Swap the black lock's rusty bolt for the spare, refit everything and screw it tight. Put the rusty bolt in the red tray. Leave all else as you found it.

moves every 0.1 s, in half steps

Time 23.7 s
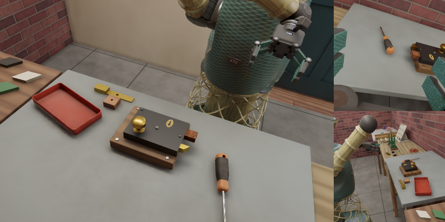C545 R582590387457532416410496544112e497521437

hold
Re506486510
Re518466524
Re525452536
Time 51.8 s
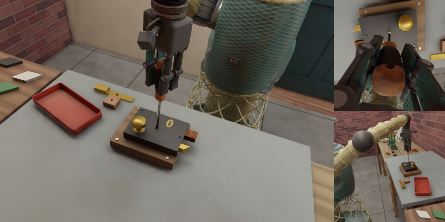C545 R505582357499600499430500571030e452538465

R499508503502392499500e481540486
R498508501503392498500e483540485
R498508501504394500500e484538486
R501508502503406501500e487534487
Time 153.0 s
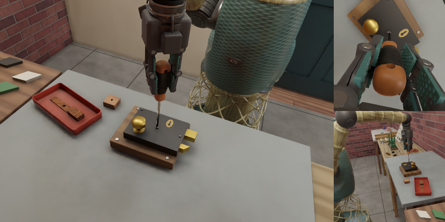C545 R505582356500600499596500529030e483504473

R500508500502622499500e577456498
R502508499502622499500e585456496
R502508499502622499500e588462494
R500508500502622499500e591466490
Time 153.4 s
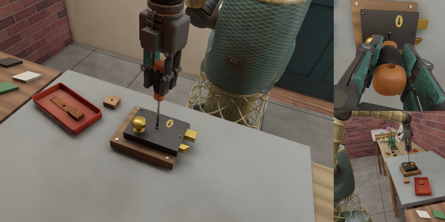C545 R504582356500600499583499444030e500495473

R501506502502624499500e597468488
R501506502502622499500
R501506502503622501500e606480480
R501506502503622501500
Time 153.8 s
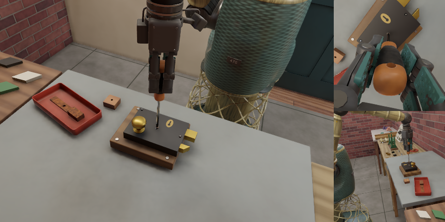C545 R504582356501600499507499400030e520489471

R501506502503624501500e611492470
R501506502504622502500
R501506502506622501500e611508462
R502506503504622500500
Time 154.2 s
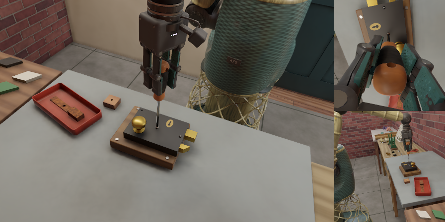C545 R504582356500600498419499441030e543488465

R504506502504610500500e586516467
R506506501504600500500e545512478
R506506501504582500500e507504493
R501506502502546496500
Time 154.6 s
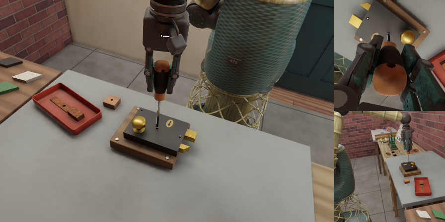C545 R505582356498600499400498503030e554490462

hold
hold
hold
R503494501502486499500
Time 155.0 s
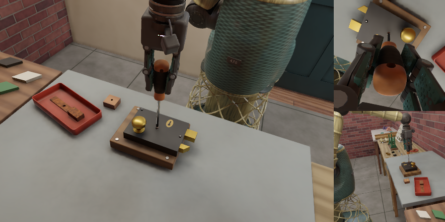C545 R504582356499600499401499516030e553490462

R500484500502464499500e462492515
R500478500502430499500e431488525
R500484500501402497500e411488531
R502494499499388498500e402492529
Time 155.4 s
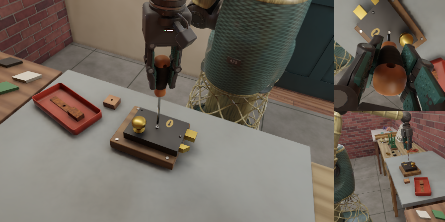C545 R505579356500600500405500469030e541488466

R501498497500386500500
R502498499500386500500e401506523
R503498501500386500500
R501500502499386498500e399516519
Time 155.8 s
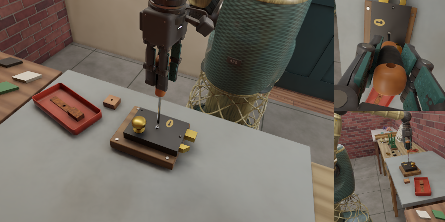C545 R505579356500600500451500413030e521489471

R501500502499386498500
R501500502500386500500e405528511
R503500501500386500500
R503500501500384500500e412536504
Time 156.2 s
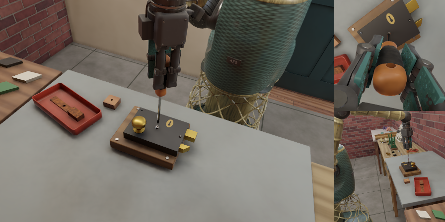C545 R505579356500600500543500410030e501494474

R501500502500384500500
R499500503500386500500e422542500
R501500502500386500500
R500500500499386498500e430546495
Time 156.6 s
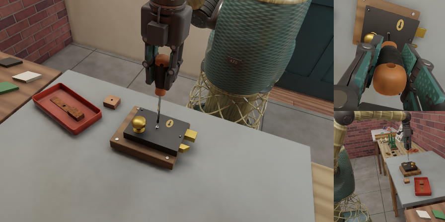C545 R505579357500600500596500473030e484502474

R500500500500384500500
R498500501500386500500e440548491
R501500502500386500500
R500500500500386500500e449550490
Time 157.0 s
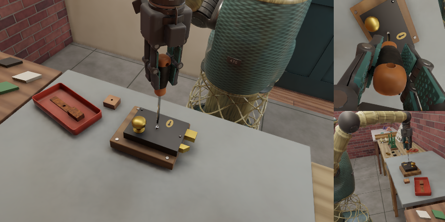C545 R505579357500600500583500555030e471512473

R500500500500384500500
R500500500500384500500e458548486
R500498500500386500500
R500500500500388500500e465544487
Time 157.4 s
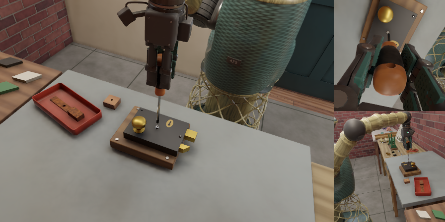C545 R505578357500600500524500597030e463522470

R499500498500388500500
R499500498500390500500e471544485
R501500497500390500500
R502500499500390500500e477540486
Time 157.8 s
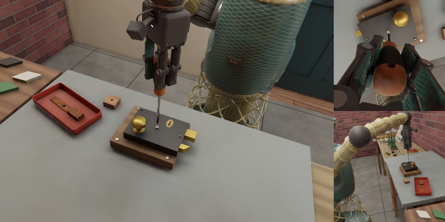C545 R504579357500600500437500577030e456531467

R502498499499390498500
R502500499499392498500e480538487
R502500499500392500500
R502500499498418501500e487528487
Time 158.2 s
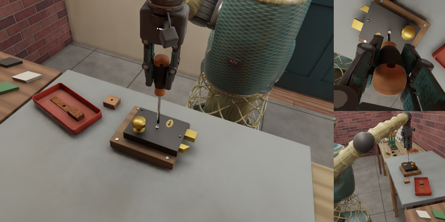C545 R504578356500600500400500508030e452539464

R500498500500462500500
R500498500500490500500
hold
R502500499
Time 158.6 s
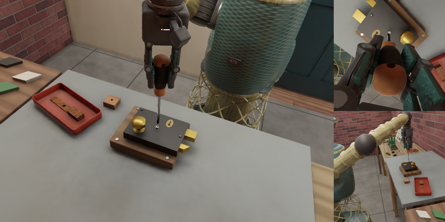C545 R504578356500600500400500490030e451541463

R500504500
R499510498
R499516498
R500518500
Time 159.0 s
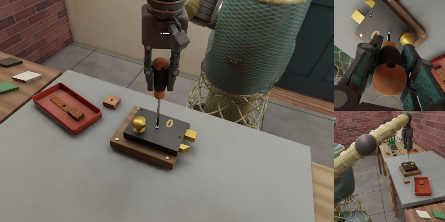C545 R504581356500600500400500490030e451542463

R500512500501528502500
R500506500500570500500e509480506
R500506500500598500500
R500504500500606500500e517466513
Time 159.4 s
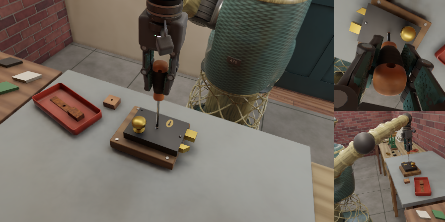C545 R504582356501600500406501533030e452538465

R501504502501608502500e519468511
R500504500501610502500
R501504502501612502500e525460513
R501504502501614502500
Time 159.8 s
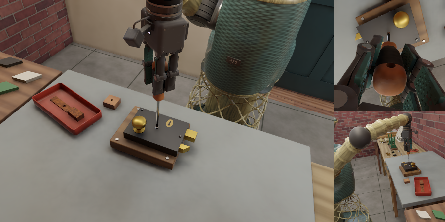C545 R504582356501600500458500591030e457531468

R502504499501612502500e528458511
R502504499501612502500
R502504499501614502500e535456511
R503504501501612502500
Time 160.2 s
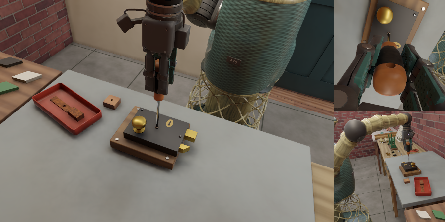C545 R504582356501600500540500592030e463521470

R501504502501612502500
R502506499501614502500e546454509
R502506499503616501500
R502506499503618501500
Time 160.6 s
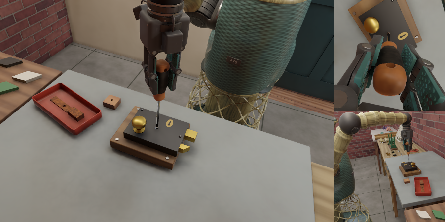C545 R504582356501600499595499532030e472512473

R502506499503618501500e564450504
R503506498503618501500
R502506499503618501500e570456498
R502506499503618501500
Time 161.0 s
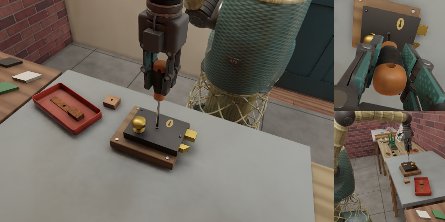C545 R504582356501600499585499447030e486501474

R502506499503618501500e582458495
R502506499503618501500
R502506499503616501500e594464488
R502506499502618503500e597470485
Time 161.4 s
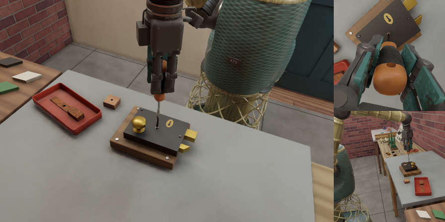C545 R504582356502600499514499401030e504493473

R501506497504618502500
R499506498503620501500
R500506500503618501500e608484476
R501506502504616502500
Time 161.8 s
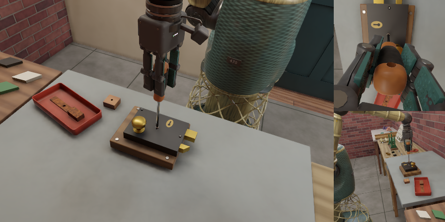C545 R504582356502600499434500425030e524489470

R501506502504618502500e608498469
R501506502504618502500
R501506502504616502500e604510462
R503506501504580502500
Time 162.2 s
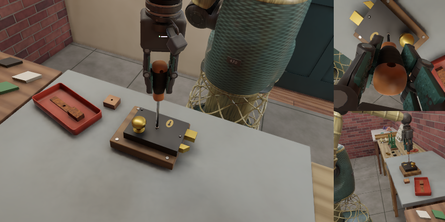C545 R504582356501600499400501502030e545489464

R503504501504532502500
hold
R501504502502500499500
hold
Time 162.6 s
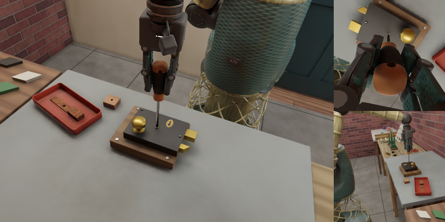C545 R504582356500600499401500517030e549489462

R503496501503486501500
R502486499503468501500
R502482499502436499500
R503486498500406500500e421490529
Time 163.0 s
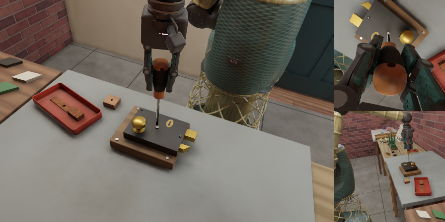C545 R504580356500600500400500492030e544489464

R504492500500390500500e406494531
R504496500499386498500e402500529
R503498501499386498500
R504500502500386500500e402512522
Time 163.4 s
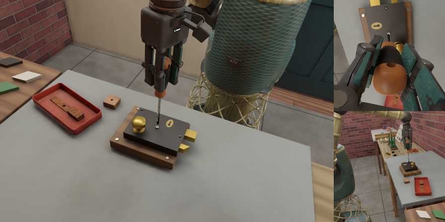C545 R505579356500600500439500421030e525488470

R504500502500386500500
R504498502499386498500e404522516
R504500502499386498500
R502500503500384500500e408532509
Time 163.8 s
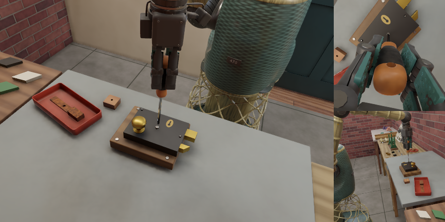C545 R506579356501600499519499402030e505493474

R500500504500384500500
R499500503500386500500e417540503
R499500503500386500500
R499500503500384500500e425546498
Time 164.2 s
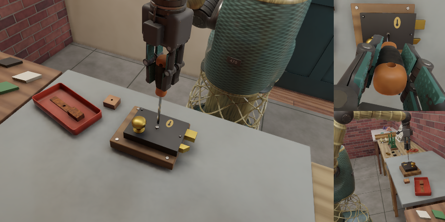C545 R505579357500600500587500450030e487501474

R499500503500384500500
R498500504500384500500e435548494
R498500501500386500500
R497500499500386500500e444550491
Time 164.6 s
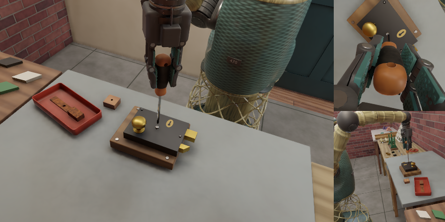C545 R505579357500600500595500533030e473511473

R497500499500386500500
R497500499500384500500e455550489
R497500499500386500500
R499500498500390500500e464544488
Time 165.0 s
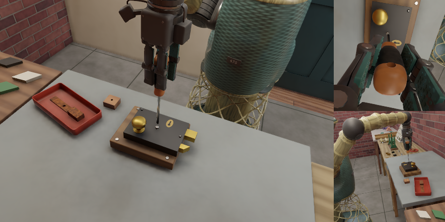C545 R504579357500600501538500592030e464521471

R501498497499390498500
R498500497500390500500e469544484
R498500497500390500500
R501500497500390500500e478540483
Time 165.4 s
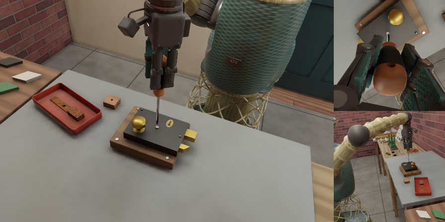C545 R504579357500600500469500595030e457530468

R503498498500390500500
R502500496498390501500e480538484
R502500496500390500500
R503500498500390500500e484538482
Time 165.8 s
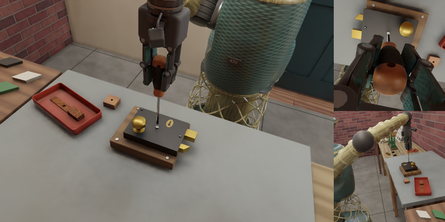C545 R504579356500600500409500542030e453538464

R503498498499408498500
R502500499500450500500
R502500499500484500500
R503498501
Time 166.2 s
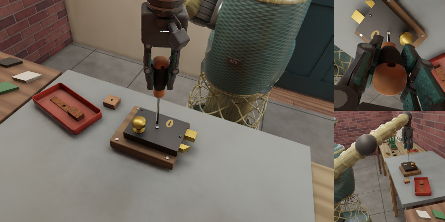C545 R504579356500600500400500491030e451542462

hold
R500500500
R502506496
R502512496
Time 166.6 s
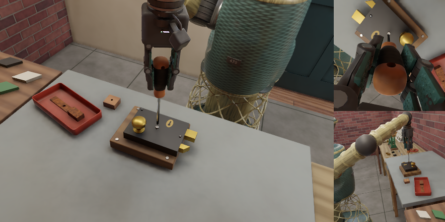C545 R504579356500600500400500490030e451542462

R502518499
R501516502500516500500
R501508502500556500500e503490505
R501506502500592500500e508480509
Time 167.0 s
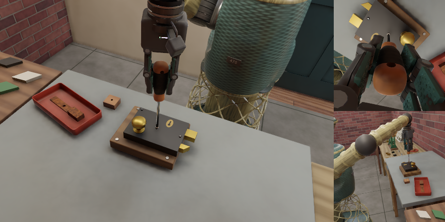C545 R504582355500600500400500508030e451541463

R498504501502606499500
R499506503502608499500e516466514
R501506502500610500500
R502506503500612500500e520464513
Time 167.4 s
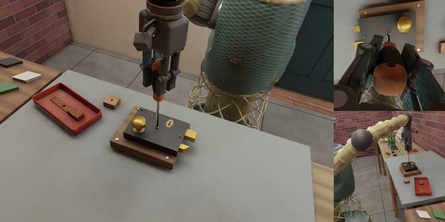C545 R504582356500600500436500577029e455534466

R503506501500612500500
R503506501502612499500e525462513
R503506501502614499500
R504506502500614500500e529460512
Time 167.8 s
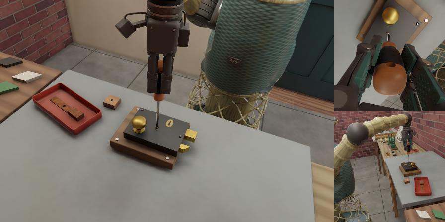C545 R504582356500600500513500599029e460525469

R506506501500614500500
R504506500502612499500e539458509
R503506498502612499500
R503506498502616499500e546454506
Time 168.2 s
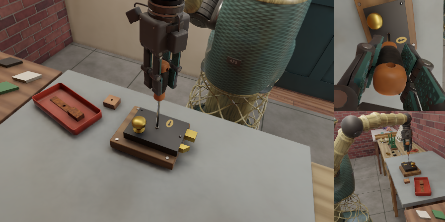C545 R504582357500600500582500557029e469516472

R503506498502618499500
R503506498502618499500e555454505
R503506498500618500500
R503506498500620500500e566456503
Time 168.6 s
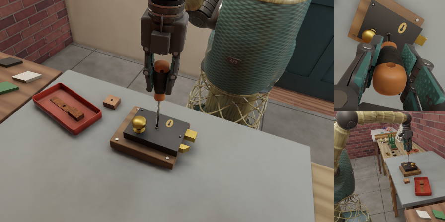C545 R505582356500600500596499474029e480505473

R502506496500618500500
R501506497502618499500e576458497
R501506497500618500500
R501506497501618502500e586462493
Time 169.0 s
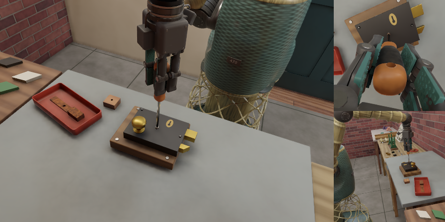C545 R505582356501600500542499409029e496496473

R501506497501618502500
R499506498501620502500
R498506501501618502500e600474486
R499506503502618503500
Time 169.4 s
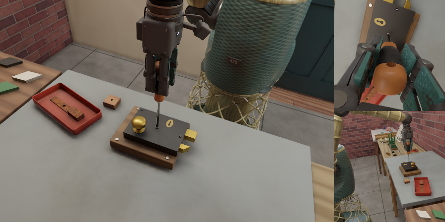C545 R504582356502600499467500406029e515490471

R499506503504618502500e606486477
R502506503504618502500
R502506503504618502500e610498468
R502506503506620501500
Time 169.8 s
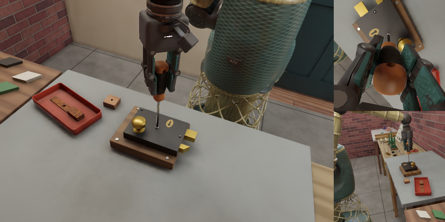C545 R504582356501600498403500475029e536488467

R504506502504592500500
R504506502506546501500
hold
hold
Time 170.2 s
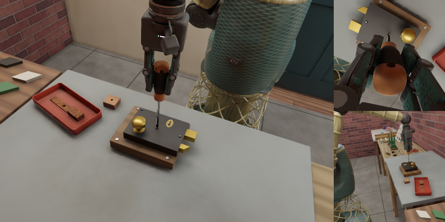C545 R504582356499600499401499517029e548489463

hold
R502494499503484501500
R502484499503464501500e464496511
R502482499502430499500
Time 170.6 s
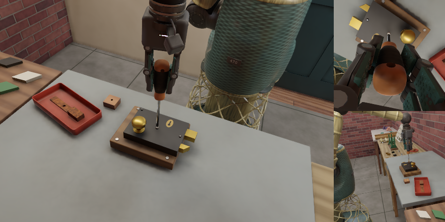C545 R505581356499600500400499504029e545488464

R500488500502400499500
R502494499500388500500e404498528
R504496500499386498500
R504498502499386498500e399510524
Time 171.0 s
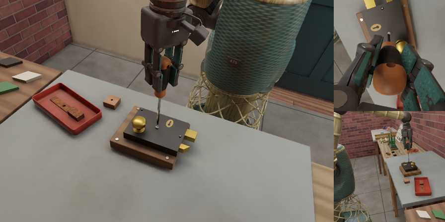C545 R505579356499600500420500441029e526488470

R504500502500386500500
R503500501500386500500e403522515
R503500501500386500500
R499500503499386498500e407532510
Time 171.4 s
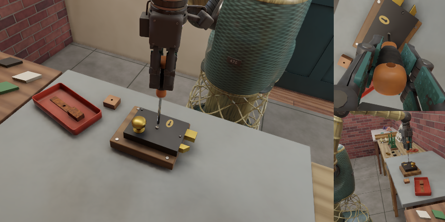C545 R505579356500600500492500400029e506492473

R502500503500386500500
R501498502500384500500e414540503
R501500502500386500500
R499502503500386500500e422546497
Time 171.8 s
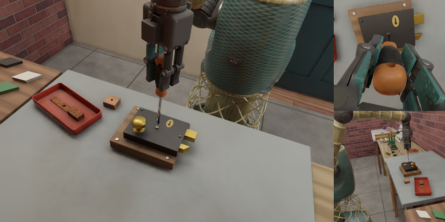C545 R505579357500600500570500428029e488500475

R499500503500386500500
R499498503500384500500
R498500501500384500500e440548491
R498502501500386500500
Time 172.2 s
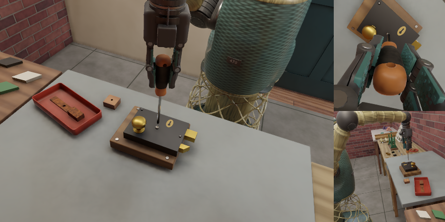C545 R505579357500600500599500516029e474510474

R497500499500384500500e448550488
R500498500500384500500
R499500498500386500500e458548486
R499500498500388500500
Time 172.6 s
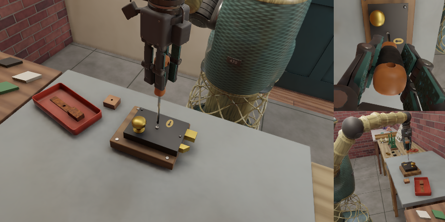C545 R504579357500600500553500585029e464520471

R499500498500388500500e464546485
R499498498500390500500
R499500498500390500500e471542485
R501500497500390500500
